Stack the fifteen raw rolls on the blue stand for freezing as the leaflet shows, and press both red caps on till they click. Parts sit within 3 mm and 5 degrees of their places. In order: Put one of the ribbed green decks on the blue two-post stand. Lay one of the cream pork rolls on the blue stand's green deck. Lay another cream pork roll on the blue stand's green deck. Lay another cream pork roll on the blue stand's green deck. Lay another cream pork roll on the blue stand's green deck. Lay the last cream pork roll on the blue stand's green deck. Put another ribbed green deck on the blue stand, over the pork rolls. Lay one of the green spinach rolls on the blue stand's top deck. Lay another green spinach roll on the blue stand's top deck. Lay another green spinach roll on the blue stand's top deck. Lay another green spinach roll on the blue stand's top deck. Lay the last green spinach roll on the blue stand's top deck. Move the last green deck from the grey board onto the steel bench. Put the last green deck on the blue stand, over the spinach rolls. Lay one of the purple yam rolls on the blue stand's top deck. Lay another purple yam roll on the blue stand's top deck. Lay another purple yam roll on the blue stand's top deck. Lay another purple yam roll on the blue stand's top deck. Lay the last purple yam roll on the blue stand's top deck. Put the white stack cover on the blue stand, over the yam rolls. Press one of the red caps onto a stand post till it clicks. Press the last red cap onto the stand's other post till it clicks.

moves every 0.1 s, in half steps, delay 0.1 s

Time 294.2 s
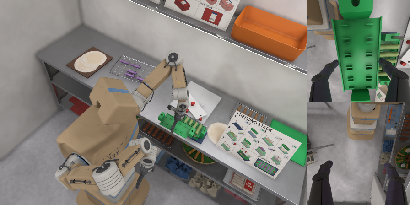C551 R515795366500600500553500585126t500426646i500574647e477709328 L565813457500600500553500585099t500558647i500443647e547714502

hold
hold
hold
L513498510
L534498522
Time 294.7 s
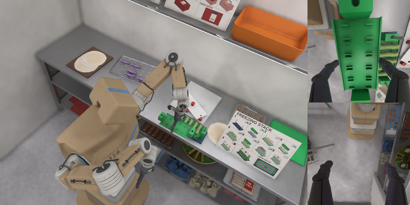C551 R515795366500600500553500585126t500426646i500574647e477709328 L565813458500600500553500585099t500558647i500443647e547714502

L559498539502500501500
L575498550
L584498558
L585498556503500499500
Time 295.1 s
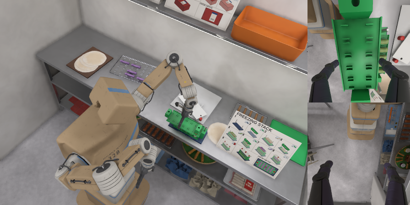C551 R516795366500600500553500585126t500426646i500574647e477709328 L579813467499600500553501585099t500558647i500443647e548717504

L573498549
L559502539
L533508524
L515514511
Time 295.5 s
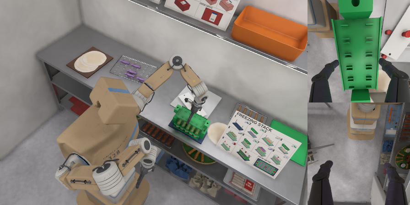C551 R516795366500600500553500585126t500426646i500574647e477709328 L594814476498600501553500585099t500558647i500443647e551719503

L501516503
L498514499
L497514498
L497512498
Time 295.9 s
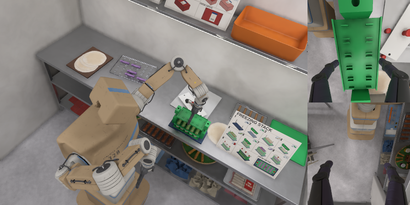C551 R515795366500600500553500585126t500426646i500574647e476709328 L595818477499600501553499585099t500558647i500443647e553721502

hold
L496498500
hold
hold
L498514499
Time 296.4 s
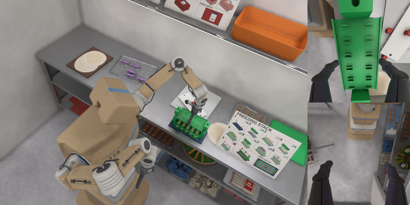C551 R515795366500600500553500585126t500426646i500574647e476709328 L595820477499600501553499585099t500558647i500443647e554722503

L498532499502500501500
L497542501
L496540500
L496528500
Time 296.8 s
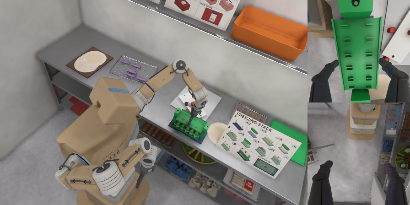C551 R516795366500600500553500585126t500426646i500574647e477709328 L595826477498600502553499585099t500558647i500443647e557725501

L497514498
L497506498
hold
hold
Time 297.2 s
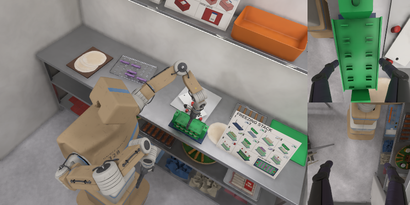C551 R515795366500600500553500585126t500426646i500574647e476709328 L595831477499600502553499585099t500558647i500443647e558728501

L497496501
L497498501t500492501i500512501
L497498501500500500500t500497500i500504500
Lt500501500i500499500
Lt500503500i500497500
Lt500505500i500496500
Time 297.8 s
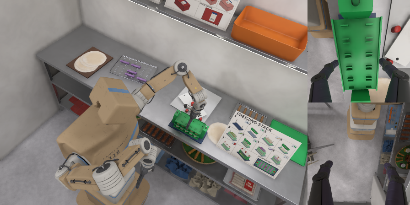C551 R515795366500600500553500585126t500426646i500574647e477709328 L595832477498600502553499585102t500560646i500441647e558728501

hold
Lt500503500
Li500498500
hold
hold
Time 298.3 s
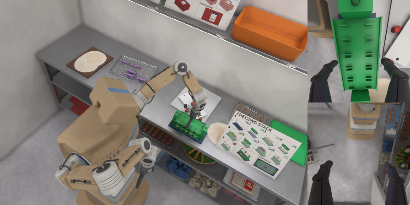C551 R515795366500600500553500585126t500426646i500574647e477709328 L595832477498600502553499585111t500565647i500437647e558728501

L497492498i500499500
L496474500
L496452500
L496422502500498500500
L490404510500494500500
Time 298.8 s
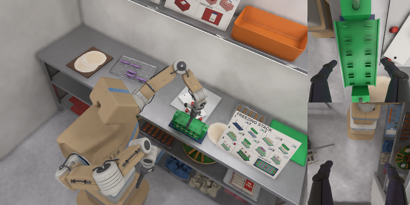C551 R516795366500600500553500585126t500426646i500574647e477709328 L595827477499600502553499585112t500565647i500436647e557726502

L463426543500480500500
L437460581500466500500
L421486600500458500500e422516586
L417496602502458501500e418514573
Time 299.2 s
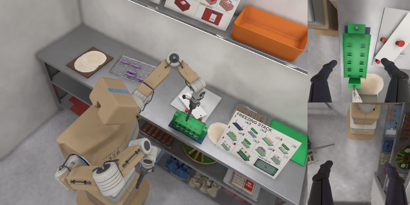C551 R515795366500600500553500585126t500426646i500574647e477709328 L589812486499600501541499591112t500565647i500436647e545721512

L418498598501458503500e414506556
L418500598501456503500e410498543
L418508598502456501500
L418514601502456501500
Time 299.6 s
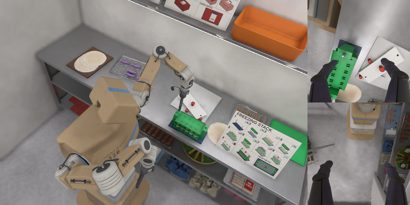C551 R515795366500600500553500585126t500426646i500574647e476709328 L572813507499600500511501599112t500565647i500436647e525723526

L419518599502458501500
L421520600502458501500
L423520596502458501500
L420520597502458501500
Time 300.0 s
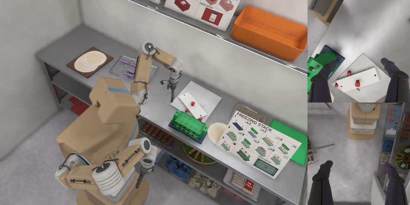C551 R515795366500600500553500585126t500426646i500574647e477709328 L556817528499600499479501598112t500565647i500436647e507722530

L421518595502458501500
L420518597503456499500
L423518596503458499500
L422520598502458501500
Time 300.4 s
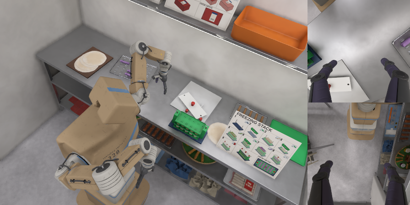C551 R515795366500600500553500585126t500426646i500574647e477709328 L539822549499600499450501586112t500565647i500436647e495724531

L422520598502456501500
L423520596503458499500
L422520598503458499500
L425520597502458501500
